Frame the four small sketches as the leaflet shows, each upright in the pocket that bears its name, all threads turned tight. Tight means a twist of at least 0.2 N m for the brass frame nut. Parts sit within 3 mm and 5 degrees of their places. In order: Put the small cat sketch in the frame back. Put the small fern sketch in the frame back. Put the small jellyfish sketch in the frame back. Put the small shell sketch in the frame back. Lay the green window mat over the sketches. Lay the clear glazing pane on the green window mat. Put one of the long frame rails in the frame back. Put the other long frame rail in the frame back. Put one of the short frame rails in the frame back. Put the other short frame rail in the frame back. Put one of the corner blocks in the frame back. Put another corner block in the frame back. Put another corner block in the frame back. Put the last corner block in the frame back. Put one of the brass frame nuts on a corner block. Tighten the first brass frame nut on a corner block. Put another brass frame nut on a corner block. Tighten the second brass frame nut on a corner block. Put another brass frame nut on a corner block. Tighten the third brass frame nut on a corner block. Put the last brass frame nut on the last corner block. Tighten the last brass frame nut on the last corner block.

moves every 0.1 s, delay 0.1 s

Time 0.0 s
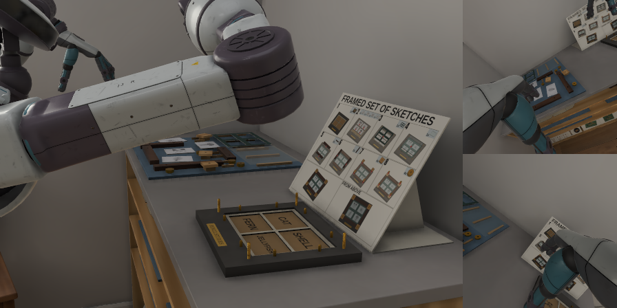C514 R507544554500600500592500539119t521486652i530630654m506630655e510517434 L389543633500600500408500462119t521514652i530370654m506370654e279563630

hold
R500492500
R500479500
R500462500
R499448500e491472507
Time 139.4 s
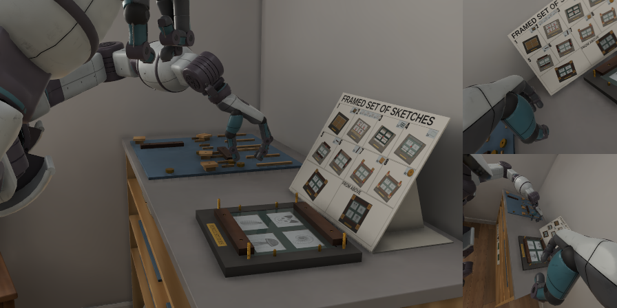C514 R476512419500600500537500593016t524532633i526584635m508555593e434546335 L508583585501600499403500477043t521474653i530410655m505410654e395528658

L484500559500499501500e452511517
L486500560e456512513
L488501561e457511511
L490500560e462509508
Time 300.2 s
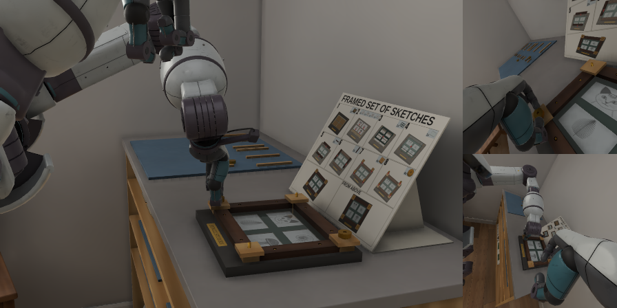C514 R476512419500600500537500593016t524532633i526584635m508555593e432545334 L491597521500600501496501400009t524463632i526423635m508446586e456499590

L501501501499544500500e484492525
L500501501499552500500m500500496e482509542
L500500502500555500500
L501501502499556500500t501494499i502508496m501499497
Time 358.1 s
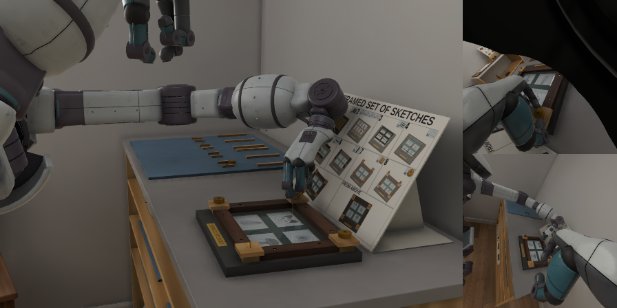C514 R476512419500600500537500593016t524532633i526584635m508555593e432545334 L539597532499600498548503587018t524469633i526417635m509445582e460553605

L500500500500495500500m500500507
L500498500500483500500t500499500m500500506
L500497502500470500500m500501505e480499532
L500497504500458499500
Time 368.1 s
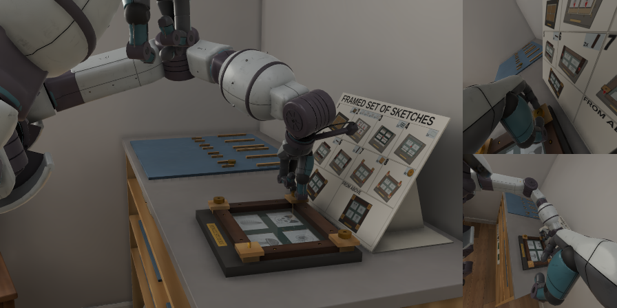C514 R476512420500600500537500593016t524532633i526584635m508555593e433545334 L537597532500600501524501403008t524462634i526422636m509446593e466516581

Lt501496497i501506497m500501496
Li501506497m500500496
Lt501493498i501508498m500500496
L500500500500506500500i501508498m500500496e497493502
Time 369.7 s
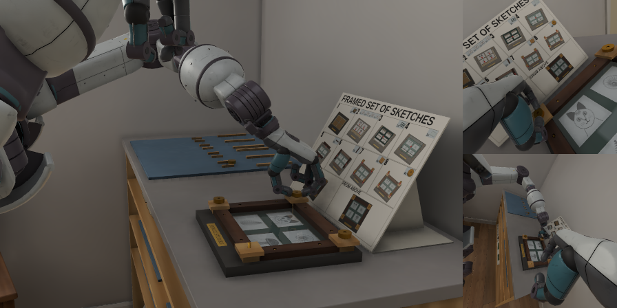C514 R476512420500600500537500593016t524532633i526584635m508555593e433545334 L538597534501600500401501513008t524462632i526423635m509444578e440511623

L501501499498532500500
L501501499498531500500
L501501499498529500500
L501501499499528500500e502540512
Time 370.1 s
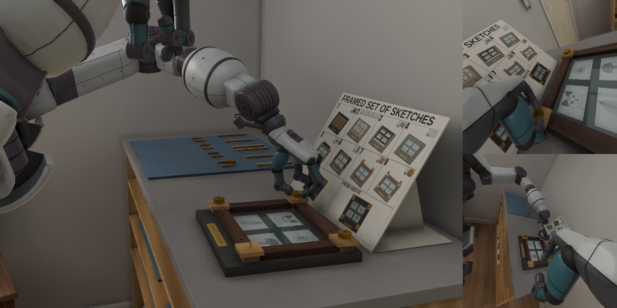C514 R476512420500600500537500593016t524532633i526584635m508555593e433545334 L539597533502600499417502556008t524462633i526423635m509444578e438518628

L501501499499529501500e506557510
L501501499499531501500e509569505
L501502498500534501500e514571494
L501502498500537501500e519569482
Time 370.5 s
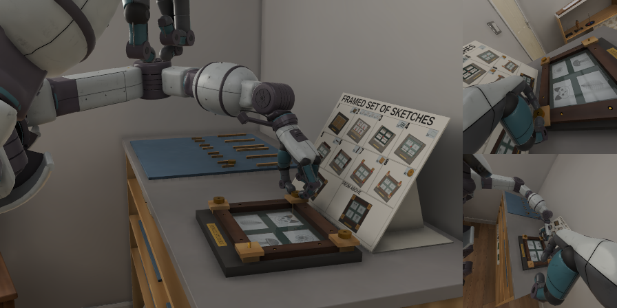C514 R476512420500600500537500593016t524532633i526584635m508555593e433545334 L539597533502600498450503587009t525463633i526423635m509444578e442544630

L501501497500542501500e526566467
L500502497500547501500e531548456
L499502498501544502500
L499501498501536502500t499494498i501506497
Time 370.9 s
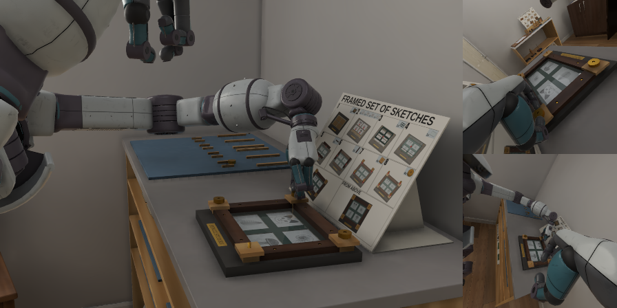C514 R476512419500600500537500593016t524532633i526584635m508555593e433545334 L539597532501600496512504599009t526463633i526423636m509444578e453564615

L499501498501522501500t499498499i500503499
L500501499t499500500i500501500
L500500500502502501500t499500500i500499500
Lt499500500
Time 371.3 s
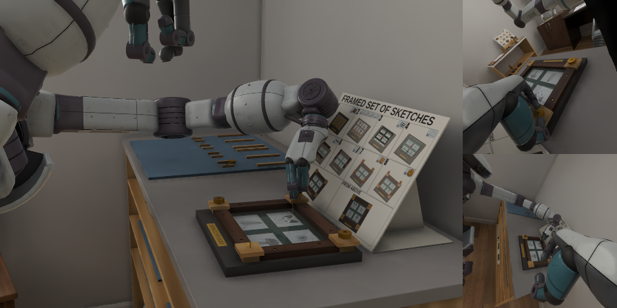C514 R476512420500600500537500593016t524532633i526584635m508555593e433545334 L539597532500600497531503595011t527464633i526421636m509444578e457563609

Lt499501499i500500499
Lt499503500i500498499
Lt498506501i499494499m500501504
Lt498505501m500501507
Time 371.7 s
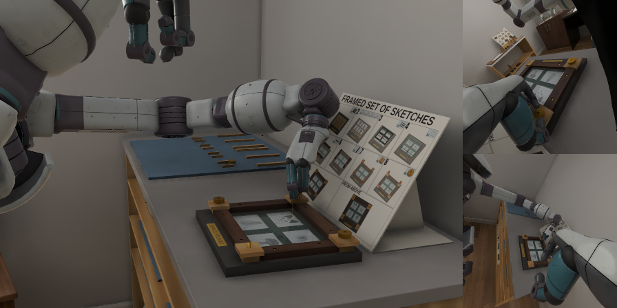C514 R476512419500600500537500593016t524532633i526584635m508555593e433545334 L539597532500600497531503595016t526468633i526419635m509445579e457563609

Lt499502500m500500507
L500500500500498500500t499498499i500499500m500500508
L500499501500488500500i500501500m500500507
L500498501500476500500t500498500m499501506
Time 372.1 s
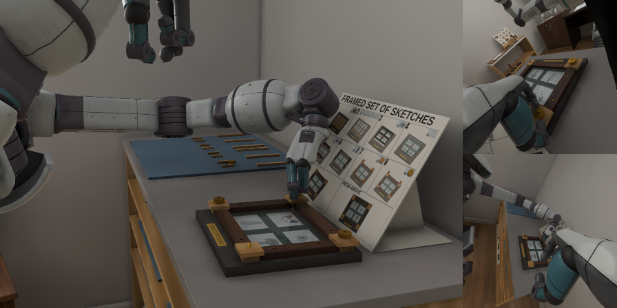C514 R476512419500600500537500593016t524532633i526584635m508555593e433545334 L539597532500600498524502597018t524469633i525415635m509445589e456564611

L500497503500464500500e477499534
L499497503500456500500m500500502e471489541
L499497502499455499500e471483539
L499498501499459498500
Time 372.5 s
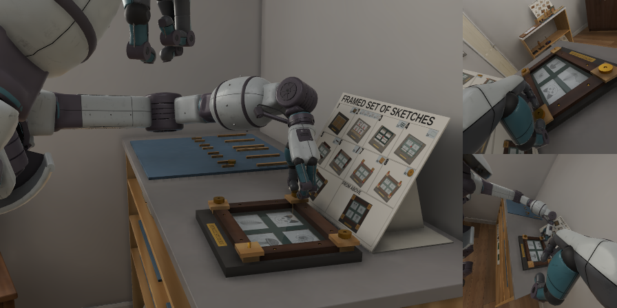C514 R476512420500600500537500593016t524532633i526584635m508555593e433545334 L539596533499600499466501594017t524468633i525416635m509446593e446559625

L499500501499462499500
L499501501499465499500e485484517
L499503501499471498500
L499501501499483498500
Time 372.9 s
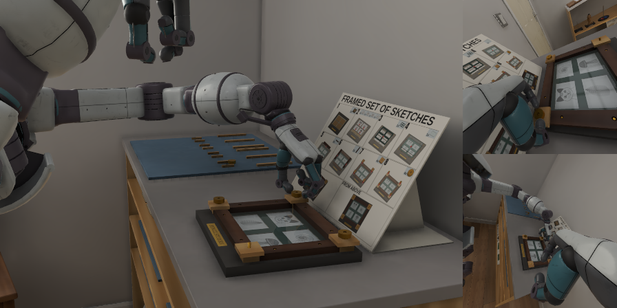C514 R476512419500600500537500593016t524532633i526584635m508555593e433545334 L539596533501600498424502565017t524468633i526416635m509446593e440553632

hold
hold
hold
L501501500t500497500i501503500
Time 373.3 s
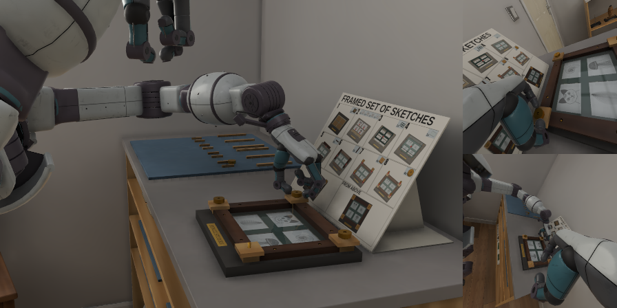C514 R476512419500600500537500593016t524532633i526584635m508555593e433545335 L539596533501600498421503562017t524468633i526416635m509446593e439553633

L501502501t500493500i501507500
L500502501t500490500i501510501
L500502500t500499499i500501499m500500499
Lt501494496i501505496m500500497
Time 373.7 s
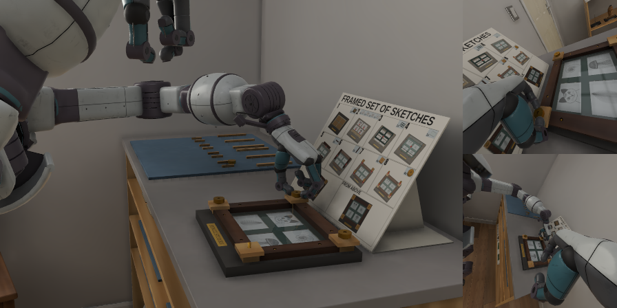C514 R476512419500600500537500593016t524532633i526584635m508555593e433545335 L539597534502600498421503562009t524463634i526422636m509446593e439553633

Lt502486492i503513491m500501496
Lt502481491i503517491m500500496
Lm500500496
Lt502480492i503518492m500500496
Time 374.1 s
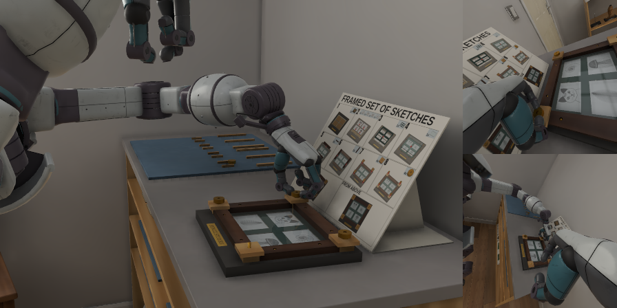C514 R476512419500600500537500593016t524532633i526584635m508555593e433545335 L539597534502600498421503562006t525461631i527423633m509446588e439554633

Lm500500496
L501499500500501500500m500500496
L501500500500505500500m500500496
L501500499500510500500
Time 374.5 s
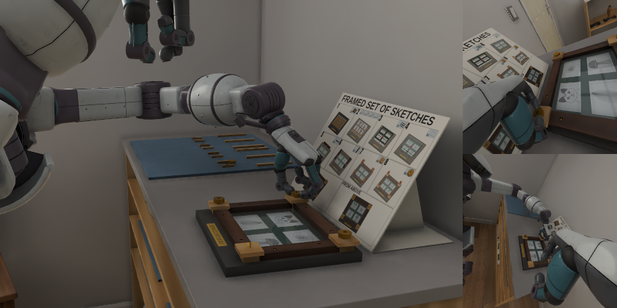C514 R476512419500600500537500593016t524532633i526584635m508555593e433545334 L539597534502600497423503564006t525461632i526423634m509446583e439554633

L501500499500512501500m500499497
L501500499500513501500e504500496
L501500499500513500500
L500500499500512500500
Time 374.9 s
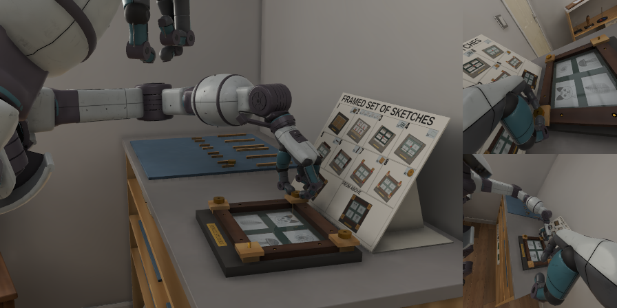C514 R476512419500600500537500593016t524532633i526584635m509555593e433545335 L539597534501600497436503576007t527461632i526423634m509445580e440555631

L500500499500508500500
hold
hold
L500500499501507500500i504519490m500499499
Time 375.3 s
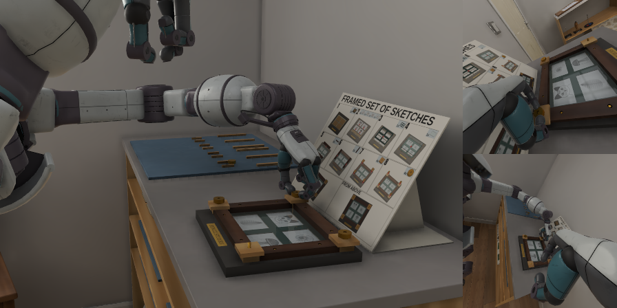C514 R476512420500600500537500593016t524532633i526584635m508555593e433545335 L539597534501600497441503580007t527461632i526423634m509445580e441556631

L500500498501512500500
L500500498500510501500
hold
hold
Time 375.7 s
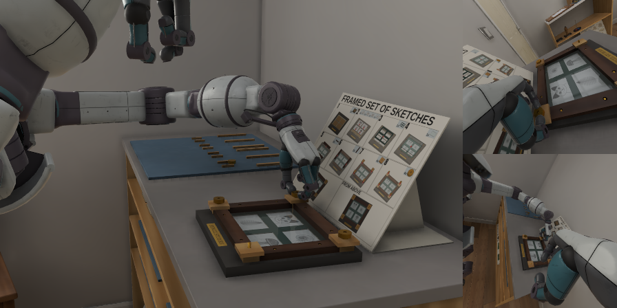C514 R476512420500600500537500593016t524532633i526584635m508555593e433545335 L539597534501600497450503587007t527461633i528423635m509444579e442558629

Lt499485493i501515492
Lt499495498i500506498
Lt500501500i501500500
Li501499500
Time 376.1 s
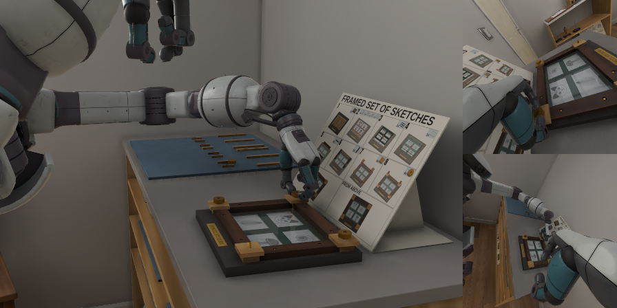C514 R476512419500600500537500593016t524532633i526584635m508555593e433545334 L539597533501600497450503587009t527463633i528422635m509444579e442558629

hold
Lt500500499i500499500
Lt500502500i500497500
Lt499506502i499493500m500501504
Lt498507502i498494500m500502508
